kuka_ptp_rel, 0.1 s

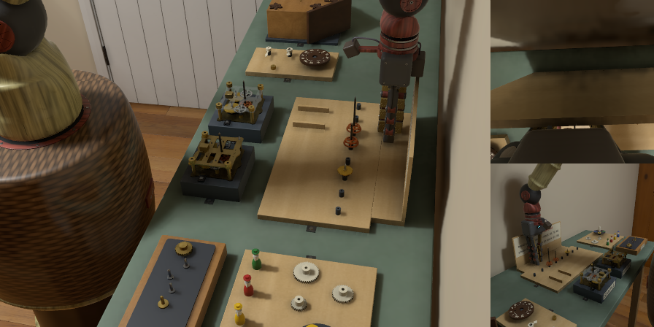R joints -9 33 28 79 0 40 19, 662 100 22, -1 0 -100, -19 -98 0, 20. Torso joints 211. Camera 499 -851 744, -10 76 -64, 100 6 -8

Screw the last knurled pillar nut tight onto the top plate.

GRIP(6.8)
